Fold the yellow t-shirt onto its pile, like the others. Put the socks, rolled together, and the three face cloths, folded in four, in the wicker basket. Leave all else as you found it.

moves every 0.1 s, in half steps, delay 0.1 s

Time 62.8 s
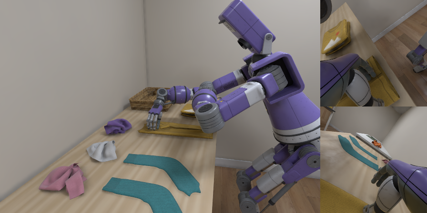C518 R489623531489594468468466411055t515512624i521582626m504582625r488582622e571581576 L561623525492596474475472407055t515489624i521418626m504418625r487418622e545576443

R497476471 L494480478
R500470479 L496474482
R501468487 L496472486
R499472493 L498476492
R500478496 L497482494
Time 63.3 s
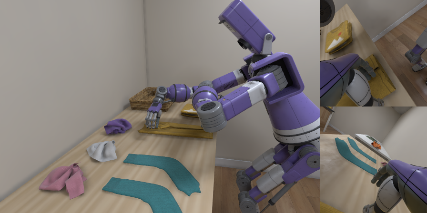C518 R488617525489594468468466411055t515512624i521582626m504582625r488582622e570580574 L560618520492596474475473407055t515489624i521418626m504418625r487418622e546572439

L499490497
hold
R500500500
hold
R501498503t500504500i500497500m500497500r500497500 L498500499501498498500t500496501i500503500m500503500r500503500
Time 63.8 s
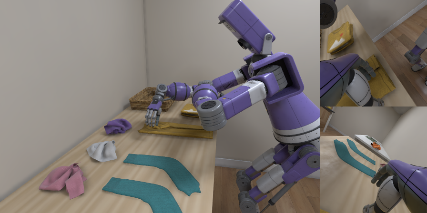C518 R488614524489594468468466411055t515512624i521582626m504582625r488582622e570579575 L560615520492596473475472407055t515489624i521418626m504418625r487418622e545571438

R504494518503506499500t500506500i500495500m500495500r500495500 L490496490501494498500t500493501i500505500m500505500r500505500
R507488538505514498500r500495500 L479490480503488499500t500494500i500505500m500505500r500505500e510482469
R509482559509524496500t500504500i500495500m500495500r500495500 L467484468507482499500t500495500i500505500m500505500r500506500
R512474575511530492500t499500500i500499500m500499500r500496500 L456478460510478499500t500499500i500501500m500501500
R514474583512532491500t500504499i500496499m500499500 L445478459510474499500t500493499i500504499m500502499
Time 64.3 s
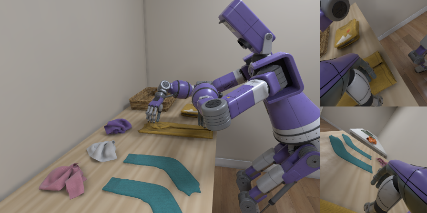C518 R489611534487596474457471415043t515518624i521576626m504576625r488576622e573582582 L554613515496597476485476404042t515482625i521424626m504424625r487425622e548568432

R514472587514534492500t500501500i500497500m500498500 L439476462509472500500t500499500i500501500m500501500
R513476585511534492500t500503500i500497500m500499500 L436478467509470500500t500493499i500505500m500503500
R512478582511534492500t501509499i500495499m500497499 L434478475509468500500t500501500i500501500m500501500
R511482576510534490500t500502500i500499500m500499500 L428482486509466500500
R510486569510536490500t500499500i500501500 L425484495509464500500
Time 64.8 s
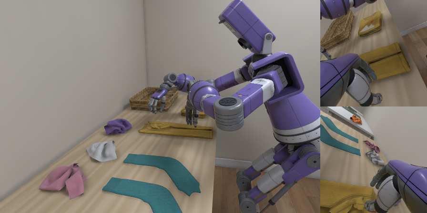C518 R493604556488599488431484430033t515524624i521571625m504574625r488574622e580582597 L538607507502599485511484402035t515477624i521428625m504427625r487426622e555563419

R510490565508534490500e518490537 L418484508509464500500i500499500
R509492559507532492500e517490532 L416486516508464502500
R507494554505530491500i500501500 L412486523507466504500t500501500
R506494547504528493500 L410488526506468506500e475500534
R505496541504524493500 L410490531506470506500e471500541
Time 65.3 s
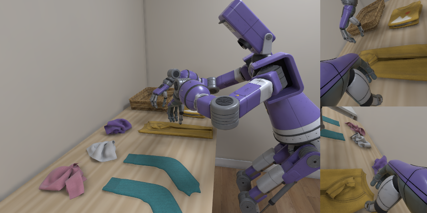C518 R495602572495600497412494452037t515521624i521573625m504574625r488574622e585580606 L517603510504600493541492409038t515479624i521427625m504426625r487426622e552563422

R504496534505522496500 L413492534506472506500e470502547
R503498529502520496500 L415494538504472505500e469504552
R505498523502520496500 L416496541504474505500e470504559
R504498518502518496500 L416496545504474505500e470502563
R501498514502516496500 L421498544503476506500
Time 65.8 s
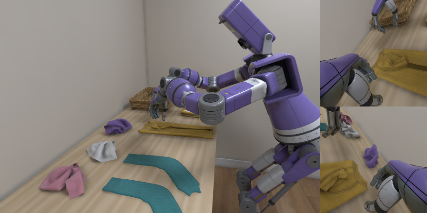C518 R497601580498600500404498471037t515521624i521573625m504574625r488574622e587579609 L494602520503600498562497422038t515480624i521427625m504426625r487426622e544563435

R501500510499512497500 L434500537502480505500
R502498505498510499500 L452498529501486503500
L478500515501494503500
R500500500 L493500505
hold
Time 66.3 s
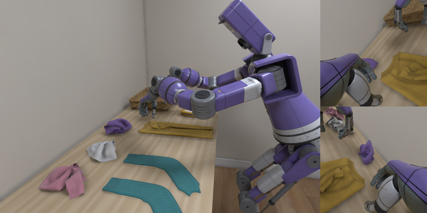C518 R497601582500600499402500479037t515521624i521573625m504574625r488574622e587579609 L481601527501600500572499431038t515480624i521427625m504426625r487426622e539563448

hold
B498500500
B491500500
B479500500
B472499500
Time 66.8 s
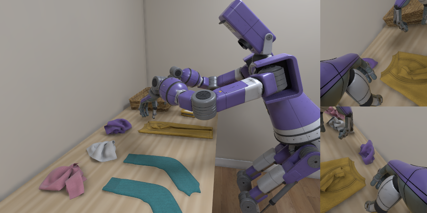C518 R499602581500600499402500479037t515521624i521573625m504574625r488574622e588579609 L483602526500600500572500431038t515480624i521427625m504426625r487426622e540563447

B475499500
L502498501
R492506502501500498500
hold
hold
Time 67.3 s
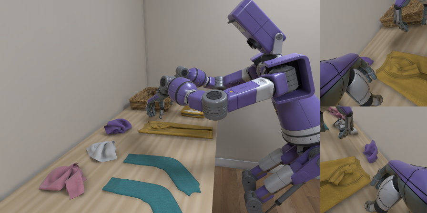C518 R507601579500600500402500479037t515521624i521573625m504574625r488574622e597579606 L491602524500600500572500431038t515480624i521427625m504426625r487426622e549563445

hold
hold
hold
R497504496500492500500i500499500m500499500r500498500 L496502498
R496506491499484502500t500506500i500494500m500494500r500493500 L497500494
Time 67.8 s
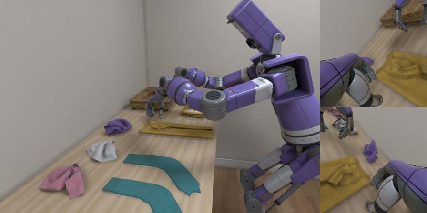C518 R506601579500600500402500478037t515521624i521573625m504574625r488574622e596579606 L491601524500600500572500431038t515480624i521427625m504426625r487426622e549563445

R492510486498474504500t500511500i500488500m500489500r500488500 L494500490
R491516484497468505500t500511500i500489500m500488500r500489500 L493500487
R489520483497464505500t500502500i500499500m500499500r500495500 L492500486500498500500
R490522481497464505500t501507498i499496498m500498499r500497500 L491500484
R490522481496464507500t500502500i500498500m500498500 L489500483
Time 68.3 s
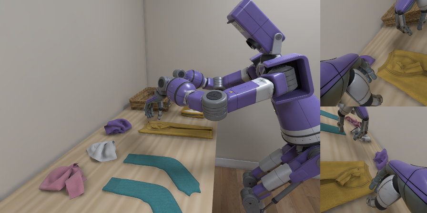C518 R504605575497600498412496453018t515530624i521564625m504564625r488562622e595579605 L489601521500600500573500431038t515480624i521427625m504426625r487426622e549563444

R490524481496464507500t500502500i500497500m500498500 L489500483500498500500
R490526481494464506500t500506498i500496499m500497499 L489500483
R488524480494464506500t500498500i500501500m500501500 L489500483500498500500
R488526480494464506500t500503500i500498500m500499500 L489500483500498500500
R488526480494464506500t499496502i500501501m500500501 L489500483500498500500
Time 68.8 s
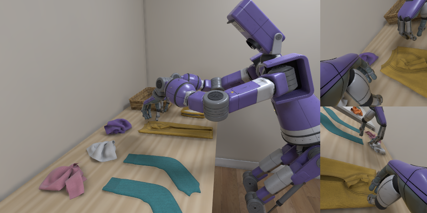C518 R501611570493599492432489427010t515535623i521560625m504561625r488560622e591580600 L486601517500600500574500432038t515480624i521427625m504426625r487426622e550563442

R489524483493464505500t500501500i500499500m500499500 L489500483500498500500
R487524482493464505500t501508497i500495498m500497499 L487500482500496500500
R489526483494470503500t500499500i500501500m500499500 L487500482
R489526487495476504500 L488500484500498500500
R492528489496478503500m500501501 L492500486500498500500
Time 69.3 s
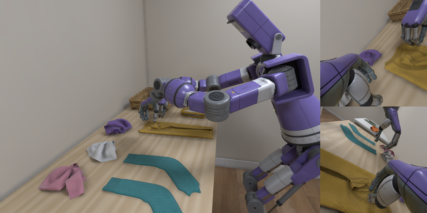C518 R498618565493598483457481412006t516537623i521558624m504559625r488560622e583574590 L483601512500600500575500434038t515480624i521427625m504426625r487426622e550563441

R498528492497486501500e457426438 L493500487
R503518495500494500500e475456461 L493500487
hold
R501502503 L498498499
hold
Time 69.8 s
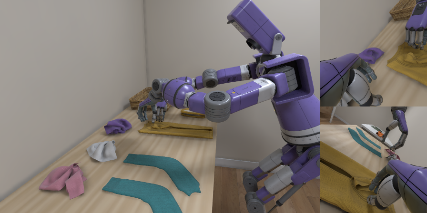C518 R498622563493598481465479409012t515533624i521560625m504560625r488560622e575563579 L482601510500600500576500435038t515480624i521427625m504426625r487426622e550563440

hold
hold
hold
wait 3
R496500503503502504500e518534526
R497500501504502509500e538570551
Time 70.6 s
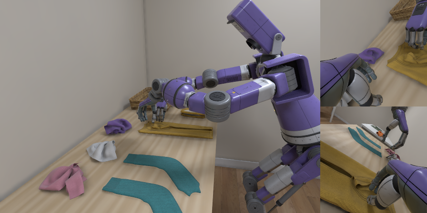C518 R498623563493598481465480409012t515533624i521560625m504560625r488560622e575563579 L482601510500600500576500435038t515480624i521427625m504426625r487426622e550563440

R504504497507502513500
R503504495508504518500
R501504494510506519500
R501508494510504519500
R500514496507504515500e526536507
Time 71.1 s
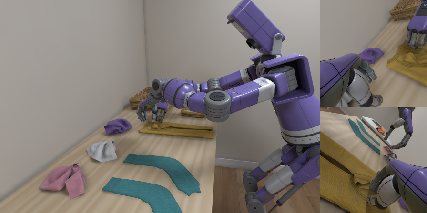C518 R497623563479597490464482408012t515533624i521560625m504560625r488560622e585579590 L482601510500600500576500435038t515480624i521427625m504426625r487426622e550563440

R501518498503502511500
R499522497502500505500
R500524500
R500520500
R500514500
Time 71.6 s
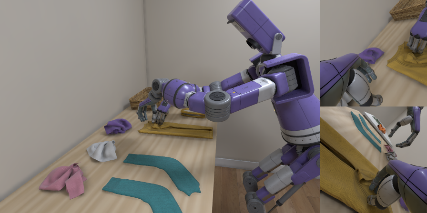C518 R497628562472596493464483408012t515533624i521560625m504560625r488560622e589585590 L482601510500600500576500435038t515480624i521427625m504426625r487426622e550563440

hold
Rt500500501
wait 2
Rt501499500
R500506500i500504500m500504499r500503499
Ri499503500r501504499
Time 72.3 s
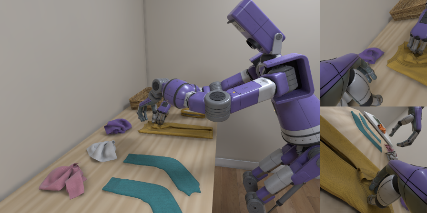C518 R497629562472596493464483408011t515534625i521560625m504560625r488560622e589585590 L482601510500600500576500435038t515480624i521427625m504426625r487426622e550563440

Ri499508502m501506502r501508502
Ri499508502m501507503r501507502
Ri500508501m501507502r500507502
Ri501508501m500508502r500508501
Ri501508501m500508502r500508501
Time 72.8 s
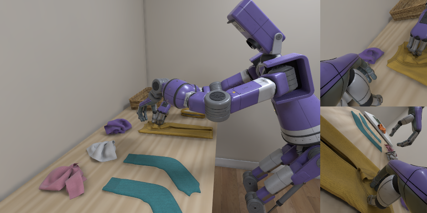C518 R497629562472596493464483408021t515534624i520570627m505569627r489570623e589585590 L482601510500600500576500435038t515480624i521427625m504426625r487426622e550563440

Ri501508501m500508502r500508501
Ri500508500m500508501r500508501
Ri500508500m500508501r499508500
Ri500508500m500508501r499508500
Ri500508500m500508501r499508500
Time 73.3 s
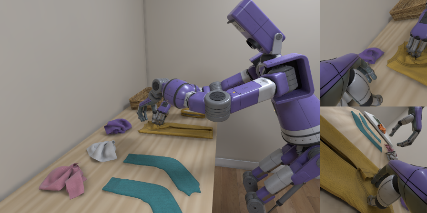C518 R497629562472596493464483408033t515534624i521583628m505582630r488583625e589585590 L482601510500600500576500435038t515480624i521427625m504426625r487426622e550563440

Ri500508499m500508500r500508500
Ri501508499m500508500r500508499
Ri501508499m500508500r500508499
Ri501508498m500508499r499508499
Ri500508498m500508499r499508499
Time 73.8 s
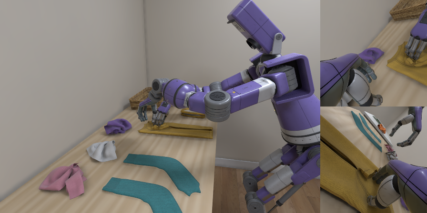C518 R497629562472596493464483408047t515533624i522596627m505595631r487595624e589585590 L482601510500600500576500435038t515480624i521427625m504426625r487426622e550563440

Ri500508498m499508499r499508498
Ri500508498m499508499r500508498
Ri500506498m500508499r500508498
Rm500508498r500508497
Ri500503499m500508498r499508497
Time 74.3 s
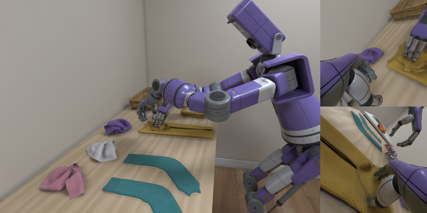C518 R497629562472596493464483408059t515533624i522608624m504607629r487608622e589585590 L482601510500600500576500435038t515480624i521427625m504426625r487426622e550563440

Ri501503499m500508498r499508497
Ri501503499m500508498r499507497
Ri500503499m500506498r500507496
Ri500503499m500504498r500506496
Ri500503499m500503498r500506496
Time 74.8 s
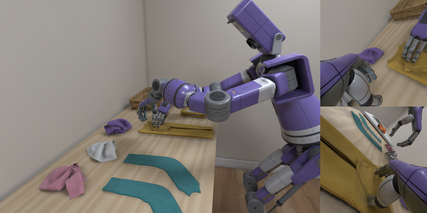C518 R497629562472596493464483408067t515534624i523612622m504620626r486620617e589585590 L482601510500600500576500435038t515480624i521427625m504426625r487426622e550563440

Ri500503499m500504498r499505497
Ri500503498m500504497
Ri500503498m500504497
Rm500504497
Ri500503499m500506497
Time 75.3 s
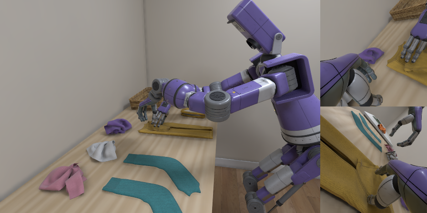C518 R497629562472596493464483408070t515534624i522614621m504625622r485627612e589585590 L482601510500600500576500435038t515480624i521427625m504426625r487426622e550563440

Rm500505497
Ri500503498
R500502500i501503498
R500490500i501505497
R500478500i501507496
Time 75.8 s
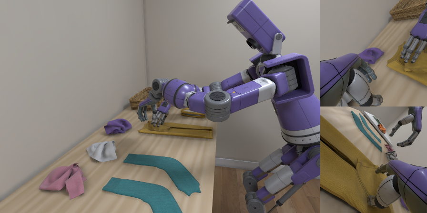C518 R497629562472596493464483408076t515534624i523617619m504632618r485627612e589585590 L482601510500600500576500435038t515480624i521427625m504426625r487426622e550563440

R500472500i500507496
R502474501i500505496
R500482500i500503498
hold
Ri500500501
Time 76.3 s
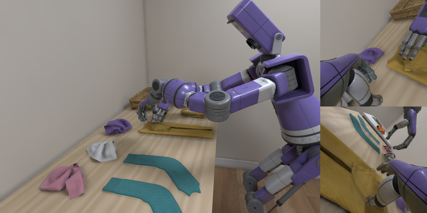C518 R497624563472596493464483408081t515533624i523626613m504632618r485627612e589584592 L482601510500600500576500435038t515480624i521427625m504426625r487426622e550563440

Ri500499500
R499498502501502498500t499476500i497470512m500471507r503476509 L501502503t500501500i500498500m500499500r500498499
R498492504502508496500t499481500i498469511m500465507r503470509 L498506508
R496484507501516494500m500469504r502473506 L496510516500498500500
R495476513502526492500i500486501r500485501 L491516525t500501500
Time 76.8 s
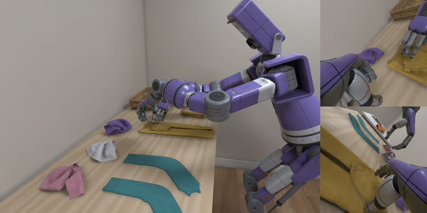C518 R497623563473596494462484409073t515517625i521602624m504607625r487607620e589583592 L482602510500600500576500435040t515480624i521425625m504426625r487425621e550563440

R491472516503532490500i500487500m500490500r500487500 L490518531500496500500
R489474517501534489500i500487500m500488500r500487500 L490520535
R487478516501532489500t500502500i500487500m500488500r500487500 L488520534
R487482516501532489500t500505500i500495500m500488500r500488500 L488520534499498502500
R484488512499534490500t500501500i500495500m500494500r500495500 L490520535499496502500
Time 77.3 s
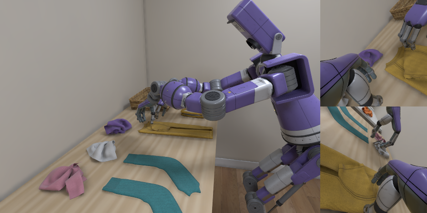C518 R495617567481598502438490422053t515514625i521580625m504584625r487583621e589581594 L479606518501600500577500436041t515481624i521425625m504425625r487425621e548565449

R483496511499536490500t500502500i500497500m500495500r500496500 L490518535
R480498512498536492500t500499500i500499500m500500501 L490516535500498500500
R480500512497534494500t501506499i500497500m500498500 L490514535500498500500
R480502512497534494500t500502500i500499500m500497500 L490514535500498500500
R480502512497534494500t500506499i500496499m500497499 L488514534500498500500
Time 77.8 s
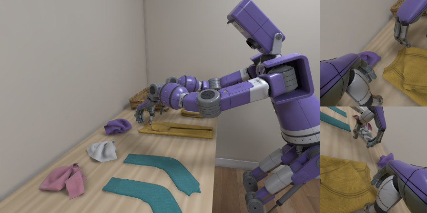C518 R491615570491600504416494446044t515518624i521575625m504578626r487575621e586579592 L476611527501600500579499438041t515481624i521425625m504425625r487425621e547566459

R478502511497534494500t500499500i500501500m500499500 L488514534500498500500
R477504513497534494500 L490518535498498499500
R474508511497534494500 L489522537498496499500
R470520509497534494500 L486532538498496499500
R469530503497530494500 L486538538498496499500
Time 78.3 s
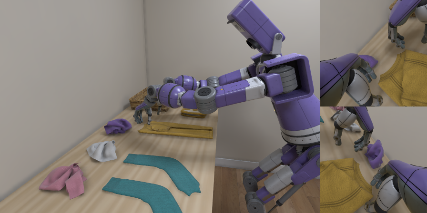C518 R485616573498600502403499474040t515519624i521575625m504575625r487575621e582575587 L473615537502600499580498440041t515481624i521425625m504425625r487425621e547566472

R473534499498522495500 L489536528
R481528497500516496500 L491528520498498499500
R490516497
hold
hold
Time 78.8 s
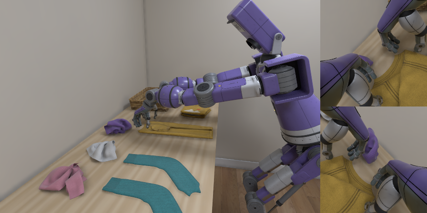C518 R479623573504600500400504493041t515519624i521575625m504575625r487575621e576568576 L471623543504600498581496442041t515481624i521425625m504425625r487425621e549564488

hold
R500506500 L500506500
R502512501 L500512500
R500518500 L502518501
R500520500 L502520501
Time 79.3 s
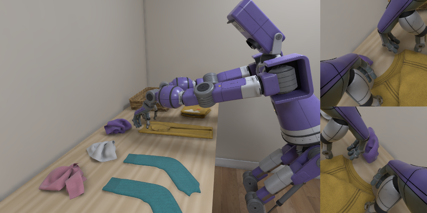C518 R480624573503600500400503492041t515519624i521575625m504575625r487575621e576568576 L471624543503600498581496442041t515481624i521425625m504425625r487425621e550565489

R501522498 L501524498
R503524499 L501524498
R500520500 L502520501
R500514500 L502514501
hold
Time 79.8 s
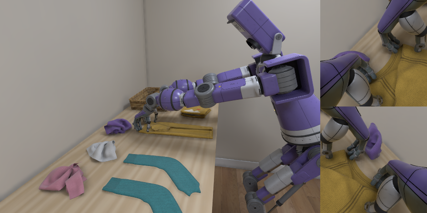C518 R480630573503600500400503492041t515519624i521575625m504575625r487575621e575568573 L471630543503600498581496442041t515481624i521425625m504425625r487425621e551566492

L500504500
hold
L500504500500500500500
hold
R500502500 Lt501500501i500500501
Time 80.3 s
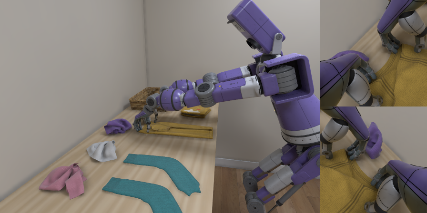C518 R480630573503600500400503492041t515519624i521575625m504575625r487575621e575567572 L471630543503600498581496442041t515481624i521425625m504425625r487425621e551566493

Rt499499501
hold
Ri499499501
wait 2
R502504501t500503500i500496500m500498500r500499500 L502504496t500497500i500503500m500501501r500501500
R504504500t500507499i501492499m500495500r500496500 L505504496t500493499i500507499m500504500r500504500
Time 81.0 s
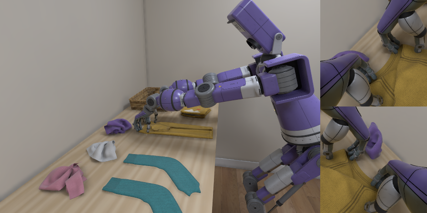C518 R480630573503600500400503492041t515519625i520574626m504575625r487575621e575568572 L471630543503600498581497442040t515481625i521426626m504425625r487425621e551566493

R508504502i501492499 L506504494m500505500
R508502502t500506500i500493500m500495500r500496500 L506504494t500494500i500506500m500505500r500504500
R508502502t500504500i500495500m500495500r500496500 L506504494i500504500m500505500r500504500
R506502501t500504500i500494500m500495500r500496500 L507504495t500496500i500505500m500505500r500504500
R506502501t500505500i500493500m500495500r500496500 L506504494t500495500i500506500m500505500r500504500
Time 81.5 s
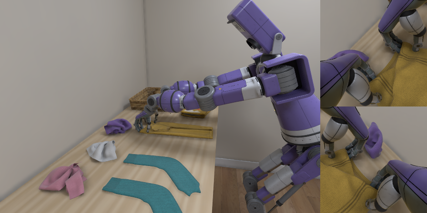C518 R481630573503600500400503492026t515526625i521565626m504568625r487570621e577573577 L472630542503600498581497442027t515474625i521433626m504431625r487430621e550569486

R506502501i500494500m500495500r500496500 L505504496t500495500m500505500r500504500
R508502502t500504500i500493500m500495500r500496500 L506504494t500496500i500506500m500505500r500504500
R508502502t500505500i500492499m500495500r500496500 L506504494t500495500i500507500m500505500r500504500e495500479
R506504501t500505500i500492499m500494500r500496500 L506504494t500495500i500507500m500506500r500504500
R505504503t500505500i499492499m500494500r500496500 L504504493t500495500i500508499m500506500r500504500
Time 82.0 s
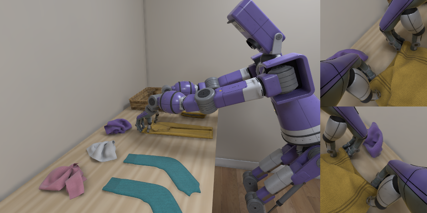C518 R483630573503600500400503492012t515532625i522557626m504561626r487564621e579576580 L474630541503600498581497442014t515468625i521440626m504439626r487436621e549570482

Rt500506500i499493499m500494500r500496500 L503504495t500494500i500509499m500506500r500504500
Rt500506500i499492498m500493499r500496500 Lt500493499i500509498m500507499r500504500
Rt500507499m500493499r500496500 Lt500493499i499509498m500507499r500504500
R501504503t500503499i500496499m500492499r500496500 Lt500492499m501507499r500504500
Rm500492499r500496500 Lt500497499i499503499m501507499r500504500
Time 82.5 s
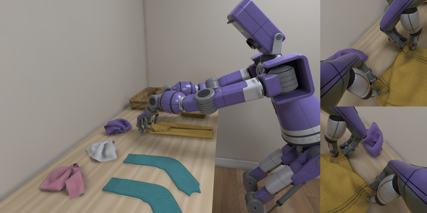C518 R484630573503600500400503492003t515535626i521552626m504555627r487557621e580577580 L475630541503600498581497442002t515464625i522447626m503446626r487442621e549570480

Rt500509498i499495499m500496498r500493500 Lt500492498i499506498m501504498r500507500
Rt500516496i499492497m500496497r500492500 Lt501485495i499510497m500505497r500508500
Rt501522493i498488496m501495496 Lt501478492i499513495m500506496
Rt501523492i499486495m501493496 Lt501477492i499514495m500507497
Li498513495m501507497
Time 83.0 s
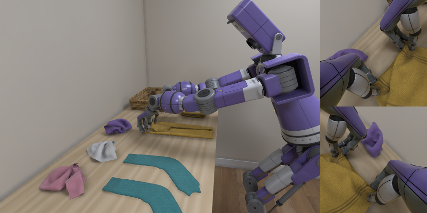C518 R484630573503600500400503492001t516537626i521552626m504553627r487548622e580577580 L475630541503600498581497442000t516463625i522449626m504448626r487451622e549570480

hold
Rt501523491m500492496
Ri496487495
R502500501 L500502496
R502492501 L502494496
R504482500 L505482496
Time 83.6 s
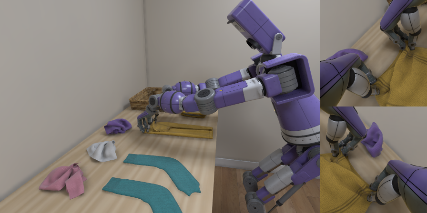C518 R484630573503600500400503492000t515537625i523550626m503552626r487547621e580577581 L475630541503600498581497442000t515462625i521449626m504449626r487452621e549570480

R507468499 L506466497
R510460499e507496524 L509458496
R513458498 L511458497
R514458496 L514460496
R516460495 L516462495
